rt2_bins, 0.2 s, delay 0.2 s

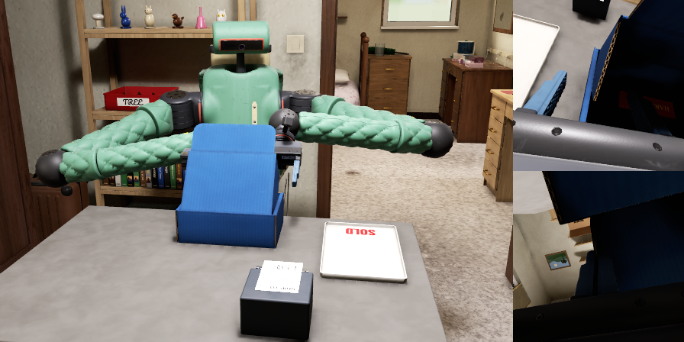R 765 -123 135, 96 -19 -18, 20 98 1, 2. L 802 91 132, 85 -15 -50, -17 -99 1, 78. Base. Camera 2054 12 550, -95 2 -30, 3 100 -1

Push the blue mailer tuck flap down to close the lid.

0 128 128 128 128 128 128 255 121 130 131 128 128 128 73 128 128 128
